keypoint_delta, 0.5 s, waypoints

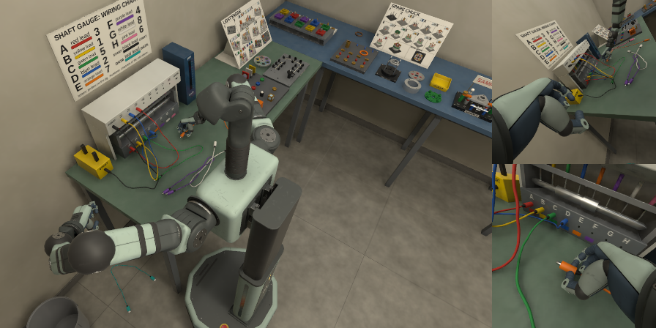R -215 1219 1119, -26 85 -45, -87 0 50, 3, tips 15 27 90, 16 48 91, 5 37 59, -8 34 52. L -414 1004 528, 19 91 37, 19 34 -92, 14, tips 14 -21 90, 14 -58 91, 6 -37 62, -8 -34 55. Base. Camera 2106, 7 79 62, 100 -8 0

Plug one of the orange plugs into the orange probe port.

R500495500496499502504499498t501510496i501491496m500500495r500501496 L500500500499499504501502496t500500500i500499500m500501500r500500500 B500500500
